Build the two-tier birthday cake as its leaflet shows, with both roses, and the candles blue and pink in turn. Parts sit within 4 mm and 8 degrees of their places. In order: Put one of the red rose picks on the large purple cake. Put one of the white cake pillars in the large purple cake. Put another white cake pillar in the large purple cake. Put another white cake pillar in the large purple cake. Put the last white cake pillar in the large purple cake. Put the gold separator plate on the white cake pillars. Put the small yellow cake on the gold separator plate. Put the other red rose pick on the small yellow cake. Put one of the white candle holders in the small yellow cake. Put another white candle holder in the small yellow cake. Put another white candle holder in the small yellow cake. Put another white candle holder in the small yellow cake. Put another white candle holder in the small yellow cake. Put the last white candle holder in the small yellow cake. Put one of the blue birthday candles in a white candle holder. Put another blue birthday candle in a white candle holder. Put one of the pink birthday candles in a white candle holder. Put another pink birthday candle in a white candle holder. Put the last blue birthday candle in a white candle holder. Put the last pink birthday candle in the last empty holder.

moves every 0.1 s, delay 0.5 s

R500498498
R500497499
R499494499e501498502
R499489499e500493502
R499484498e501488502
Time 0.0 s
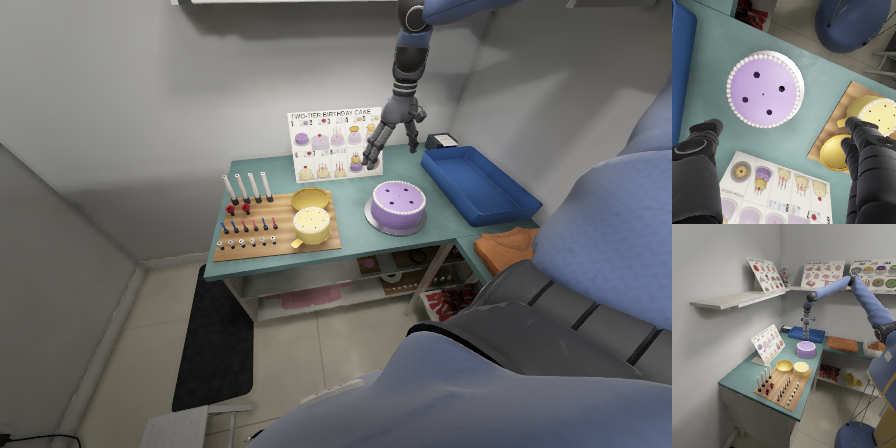C547 R546588413500600501412500452152t500408677i515590678m485590678e627468346

R500481498e501484502
R500476498e501480502
R499473498e501478501
R499469499e500477499
R499473499e500480500
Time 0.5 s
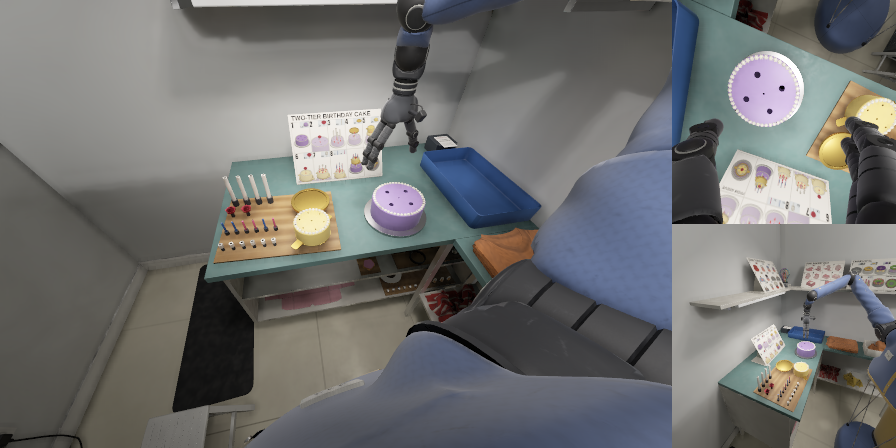C547 R546587413500600500412500452152t500408677i515590678m485590678e627469346

R500477498e501482501
R500478498e501482502
R500478498e501481502
R499478498e500481502
R499478498e500482502
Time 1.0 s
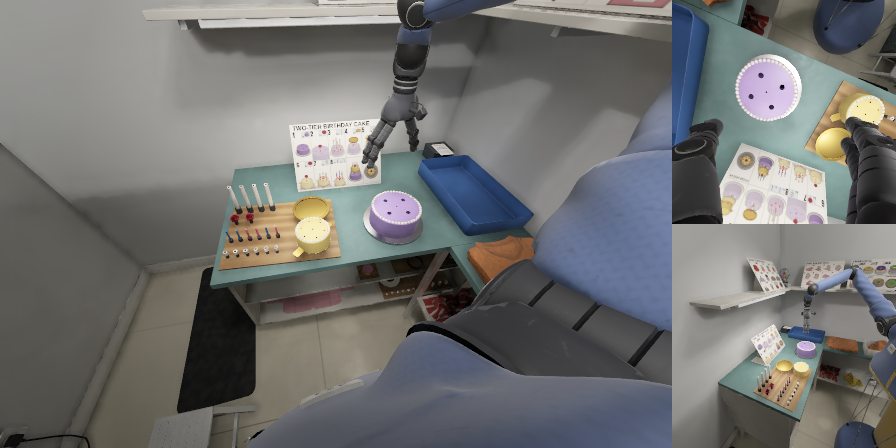C547 R546586414499600501412500452152t500408677i515590678m485590678e627469345

R499478498e501482502
R500477498e501481502
R500478499e501481502
R499478499e501482502
R499477498e501482502
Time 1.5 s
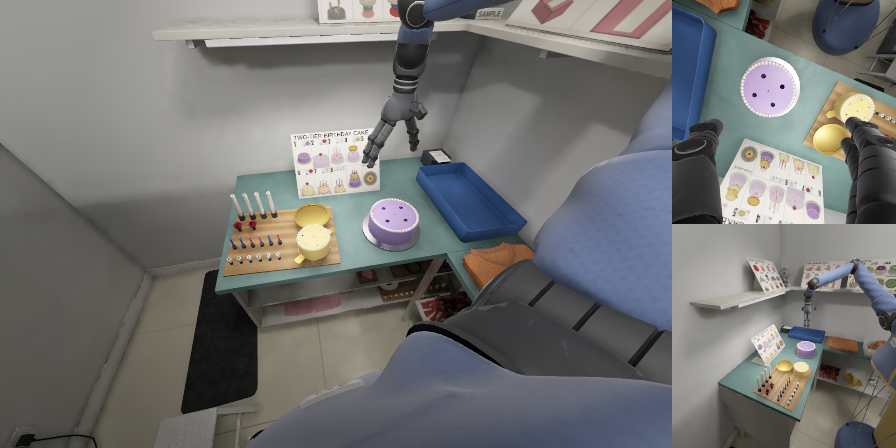C547 R546586413500600500412500452152t500408677i515590678m485590678e627468345

R499477498e501481502
R500477498e501481502
R500477498e501480502
R499475498e501480501
R499476498e500480501
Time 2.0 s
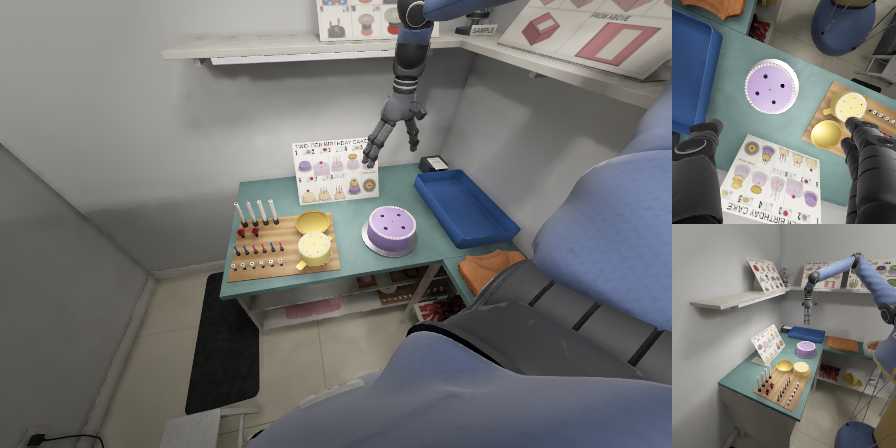C547 R546586413500600500412500452152t500408677i515590678m485590678e627469345

R499477498e500482502
R499478498e501482502
R499478499e501482502
R500479498e501482502
R500477498e501481502
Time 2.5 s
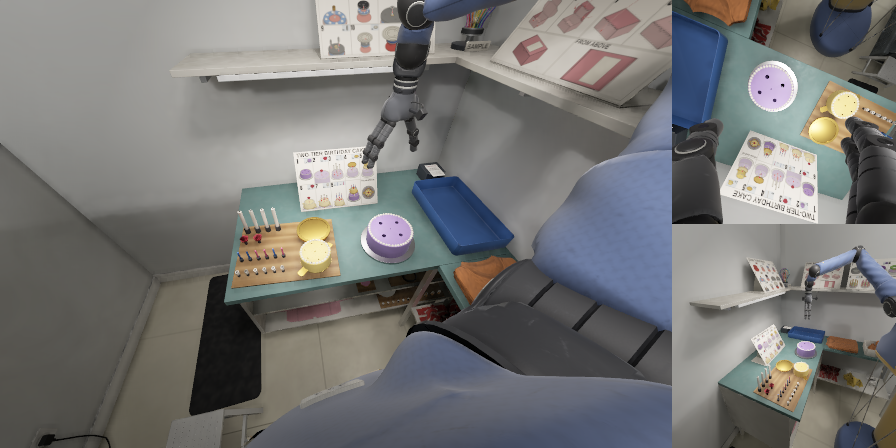C547 R546586413499600501412500452152t500408677i515590678m485590678e627469345

R499478498e501481502
R499481498e501483503
R499487498e501488504
R500491499e501493503
R500495499e501499502
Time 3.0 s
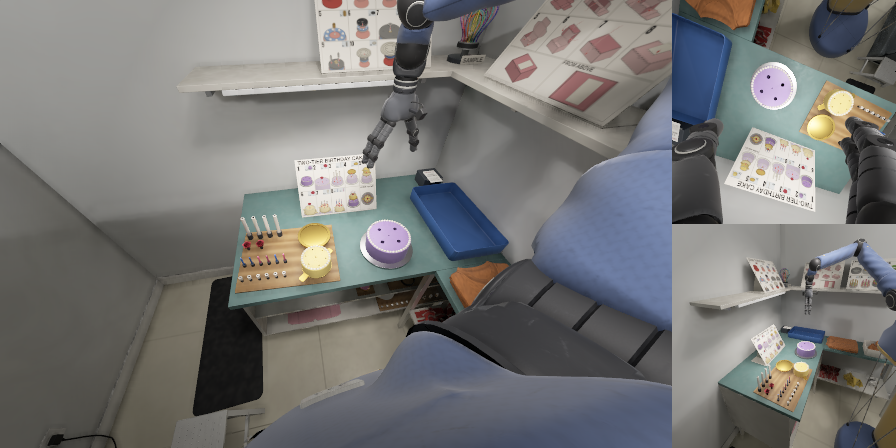C547 R546586413500600500412500452152t500408677i515590678m485590678e627469345

hold
hold
hold
hold
B500501501
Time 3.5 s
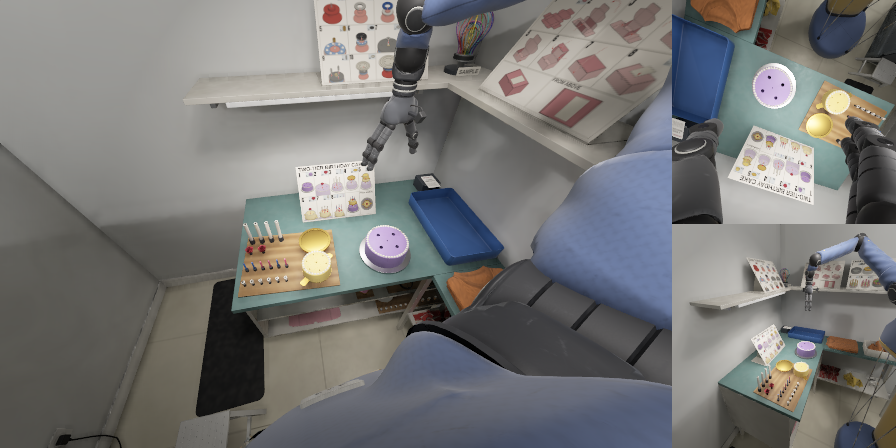C547 R546588413500600500412500452152t500408677i515590678m485590678e627468346

B499509505
B496521514
B494535523
B491547530
B490555535
B489560539
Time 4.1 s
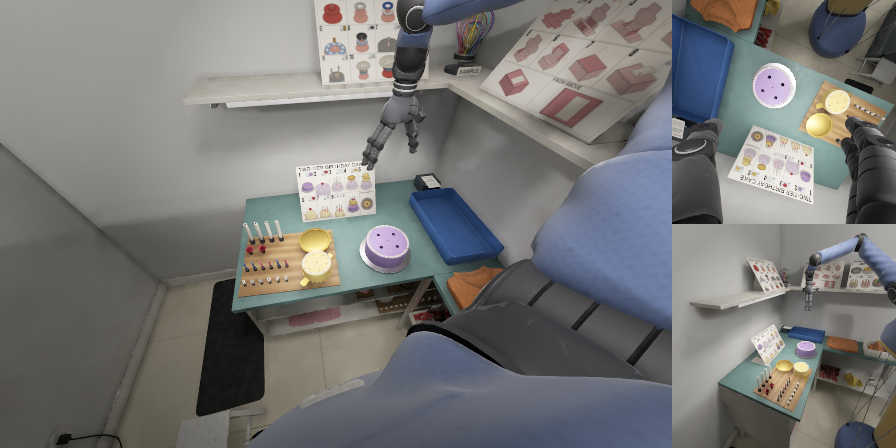C547 R546588413499600500412500452152t500408677i515590678m485590678e627468346

B489560539
B489557537
B491550532
B493540526
B495526517
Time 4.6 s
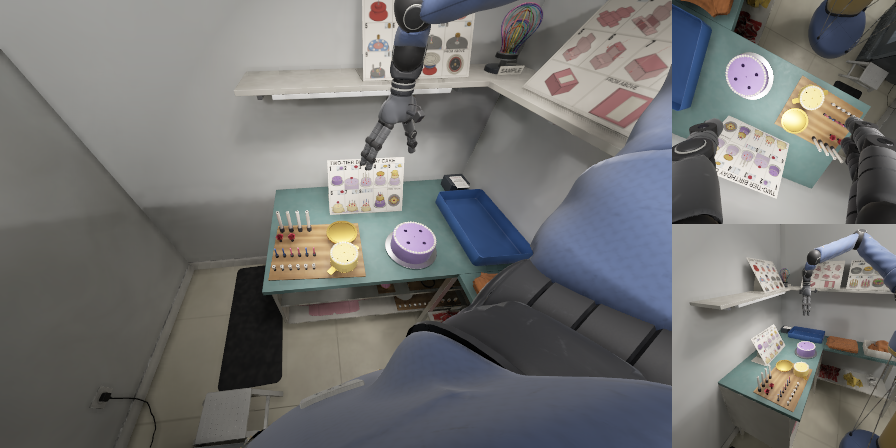C547 R544587412500600501412500452152t500408677i515590678m485590678e630467345

hold
hold
hold
hold
hold
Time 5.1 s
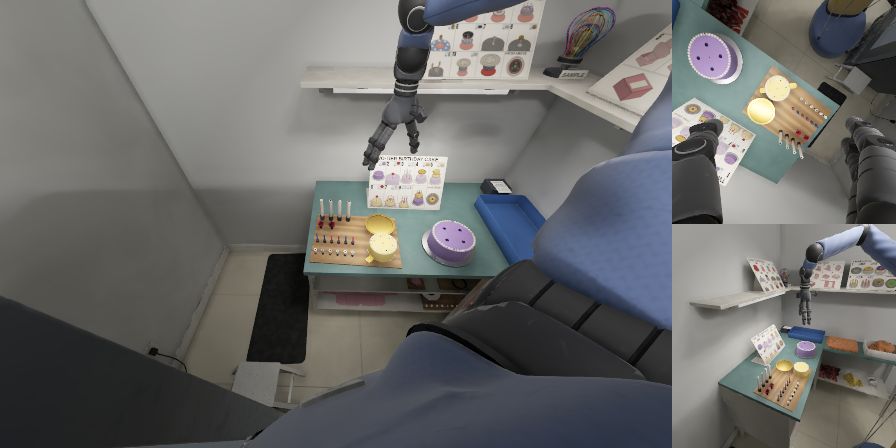C547 R547588414500600501412500452152t500408677i515590678m485590678e630469347

R495496495
hold
R502499499
R504499501
R506499501500501501500
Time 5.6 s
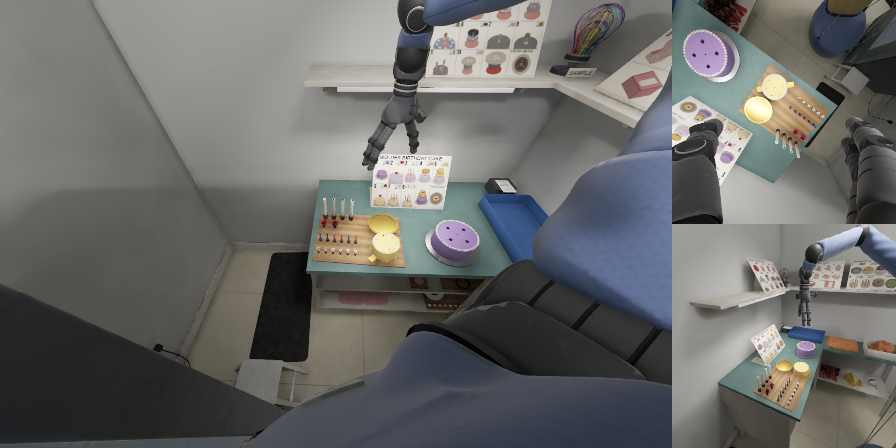C547 R546588413499600500412499452152t500408677i515590678m485590678e626469345

R506498500501501501500
R507497500501501501500
R508496500501501501500
R510497501501501502500
R512498502502501502500
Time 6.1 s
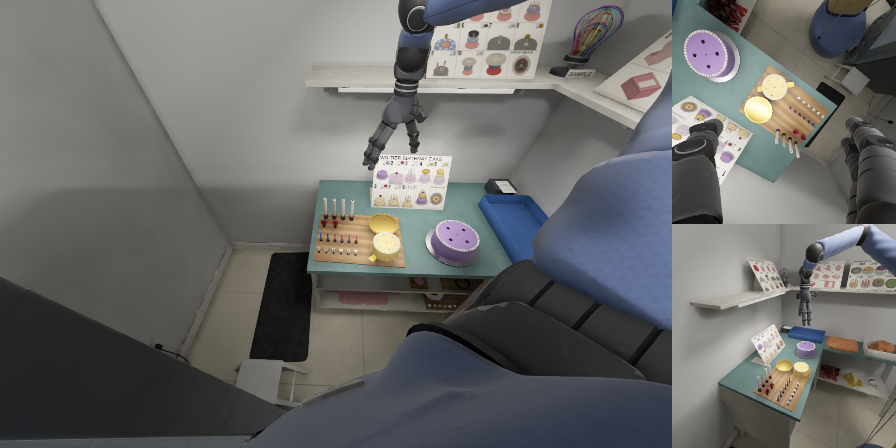C547 R547588414499600500412500452152t500408677i515590678m485590678e628469346

R514498502502501502500
R515498502501501503500e516510492
R516500502501501503500
R516500503502501503500
R516501502502501503500
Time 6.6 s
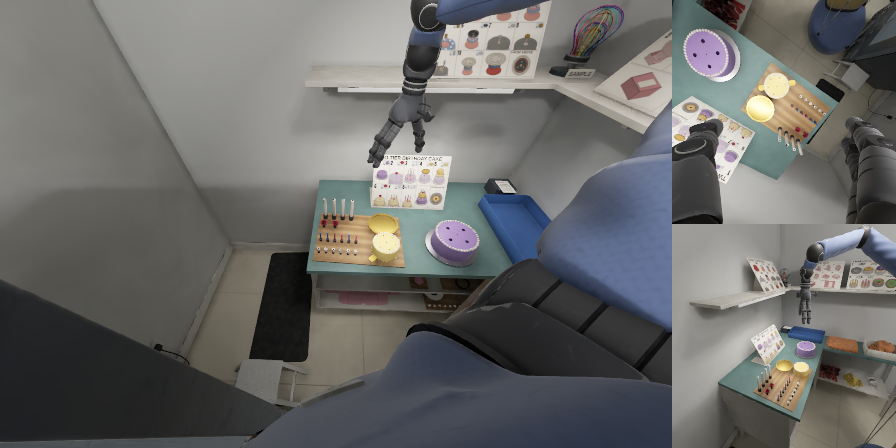C547 R552588415496600502411498454152t500408677i515590678m485590678e633471343

R517501502502501503500
R517503502502501504500
R516504502502501504500
R516506502501500504500
R515507502501500504500e518522492
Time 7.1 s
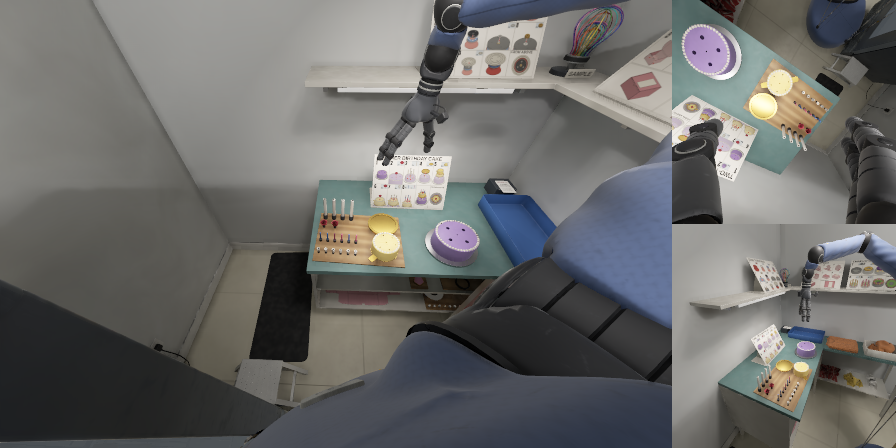C547 R561588418490599505411493455152t500408677i515590678m485590678e645479337

R513508502502500504500
R511509502502500504500
R510511501502500505500
R508513501502499505500
R506514501501499505500e516536497
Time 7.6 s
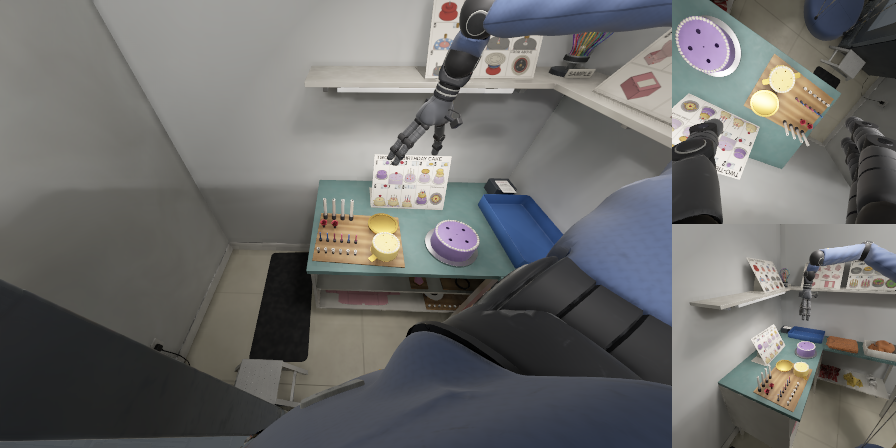C547 R569591420482598507411487456152t500408677i515590678m485590678e655490332

R503514502501498505500e513536499
R499515502501498505500e512537500
R497516502502498504500e510537501
R494516502502497504500e509537502
R492516502502497505500e506536503
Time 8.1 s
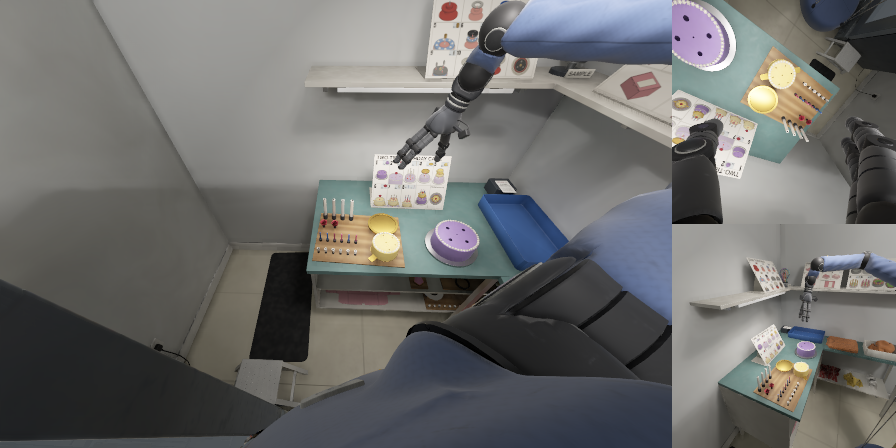C547 R574597422474596510413481454152t500408677i515590678m485590678e663502328

R489516502501497505500e505538505
R486516502501496505500e501537508
R483516503502496504500e500534508
R481516503502496504500e498533509
R479513503502495504500e497531510
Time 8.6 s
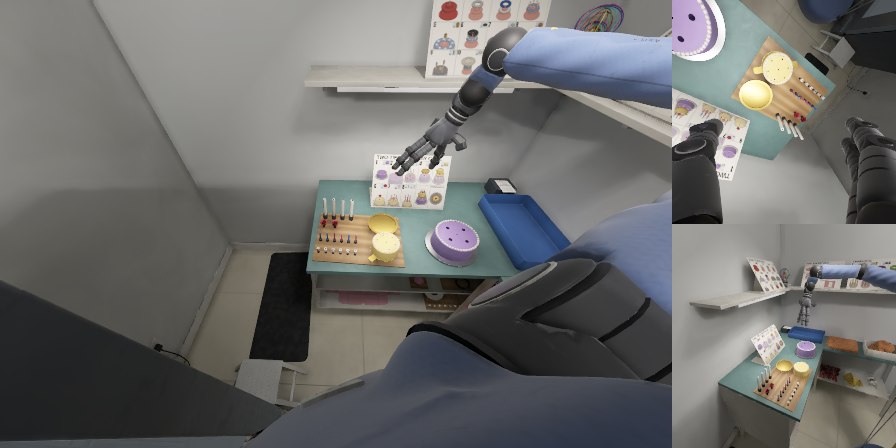C547 R573606424465593510417475450152t500408677i515590678m485590678e669520328

R478512503502495504500e495528510
R477511502502495504500e494527511
R475510502502495504500e493526511
R474509503502495503500e491524513
R474508503502495503500e490521514
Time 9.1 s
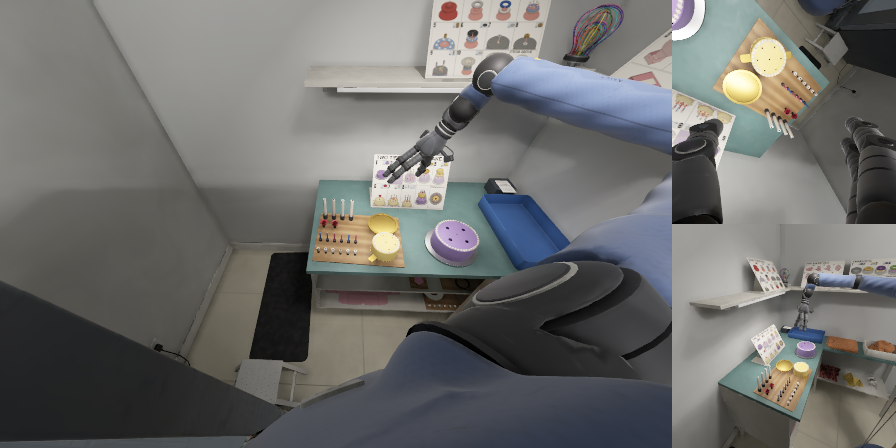C547 R565615426457590510423469444152t500408677i515590678m485590678e670539332

R472507502503494503500e489520515
R472506502502494503500e489519513
R474504501502495502500e488516514
R476503501502495502500e489515512
R475503500502495502500e489512512
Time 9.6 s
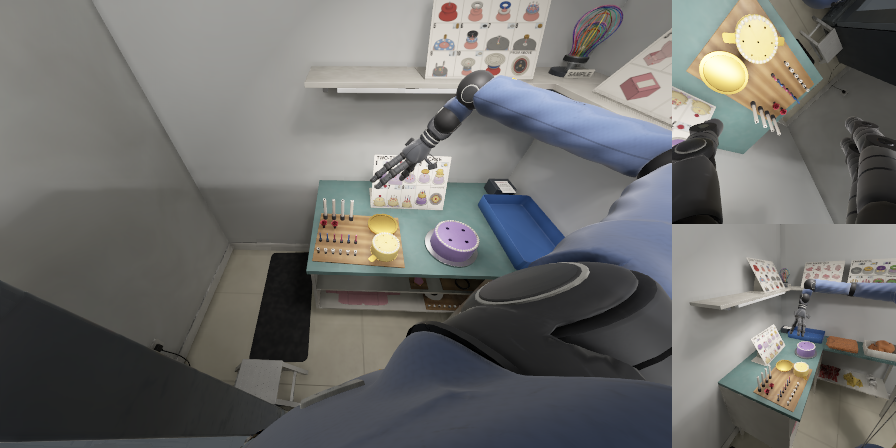C547 R553622428451587508431467436152t500408677i515590678m485590678e666554338

R477501500502496502500e489512512
R478500500502496502500e490511510
R480501500502496501500e491511508
R482500500502497501500e491507509
R484499500502497501500e493506507
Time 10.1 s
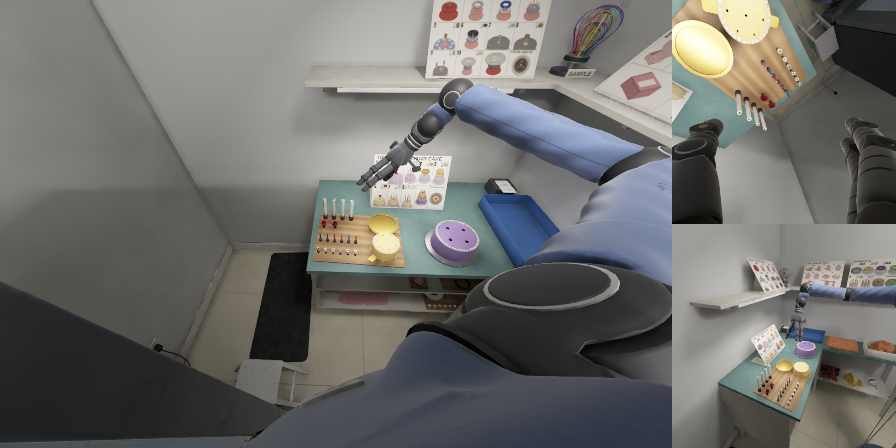C547 R538625430446584505440466428152t500408677i515590678m485590678e659564347

R486498499502497501500e494505506
R489498499e494506505
R491499498501498500500e495505504
R493499498e497502503
R495498499
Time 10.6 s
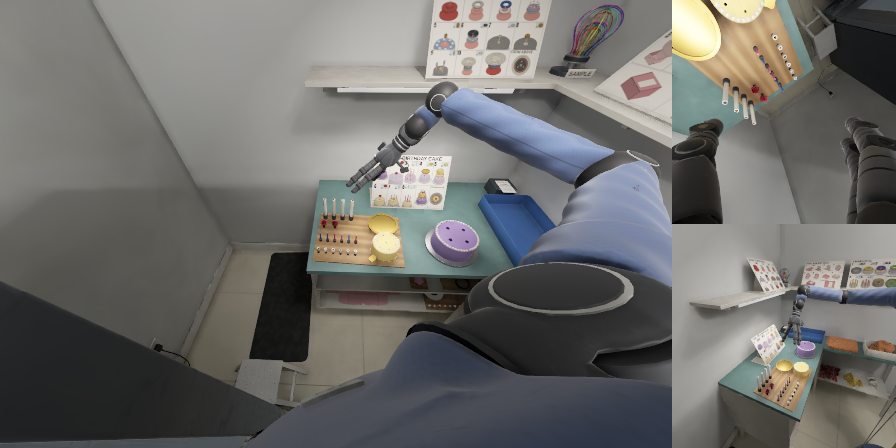C547 R529626430444583504445467423152t500408677i515590678m485590678e654568351

hold
R499498498
hold
hold
hold
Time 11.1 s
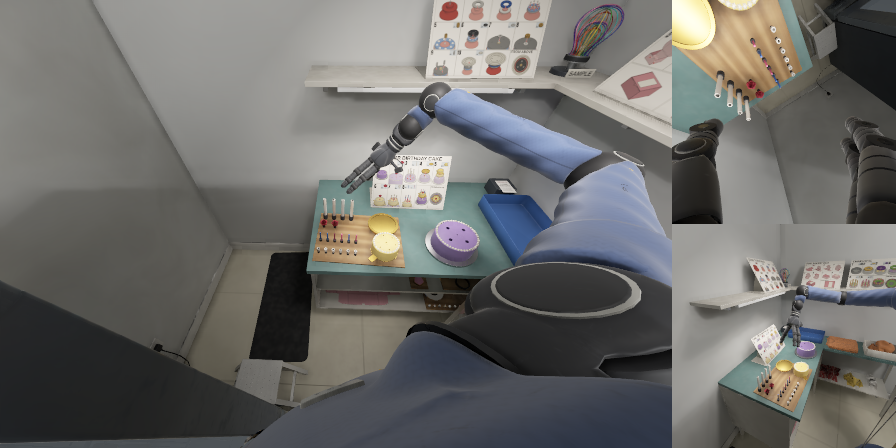C547 R524626430443582504448468421152t500408677i515590678m485590678e651570354

hold
hold
R498497497
hold
R498497497
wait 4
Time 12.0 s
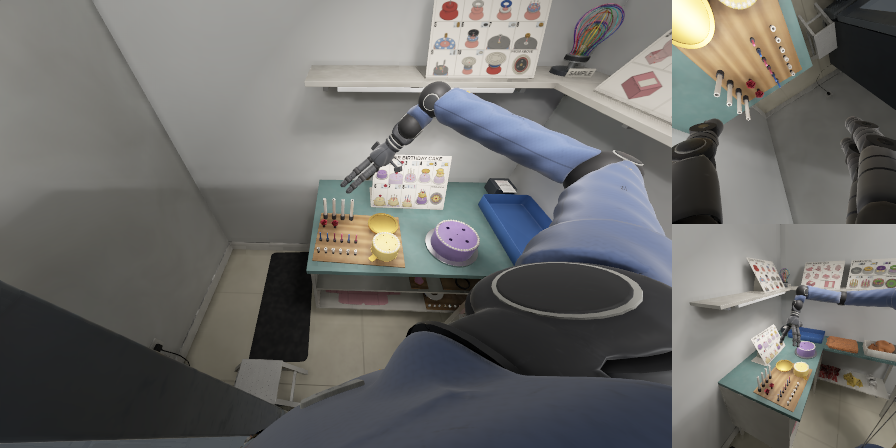C547 R524625430443582504448468421152t500408677i515590678m485590678e651570354

R498500499
R496502499500499500500
R494504498500498500500
R492506498500497500500e495503504
R490509499500497500500e494503505
R488511499500496500500e492504507
R485514498500496500500e489506510
R483515498500495499500e486507512
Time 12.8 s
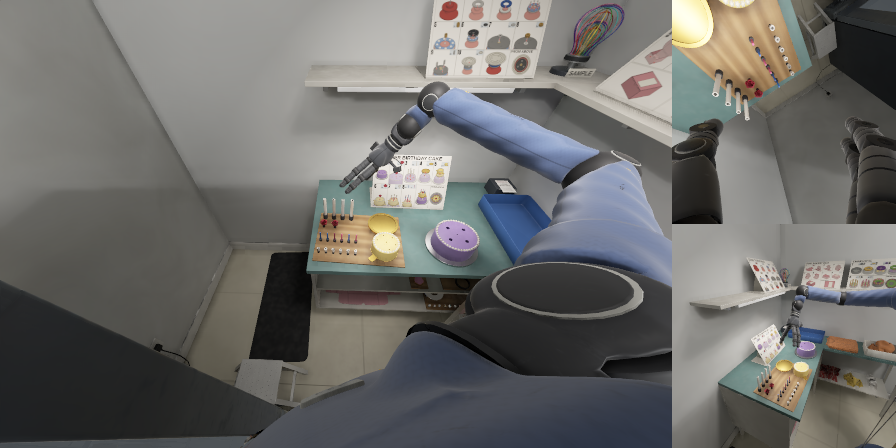C547 R523626430443582504448468421152t500408677i515590678m485590678e650571355

R481517498500494499500e484505514
R479518498500493499500e483505514
R477520497500493499500e481506515
R477520498501493498500e479506516
R475521497501492498500e477503518
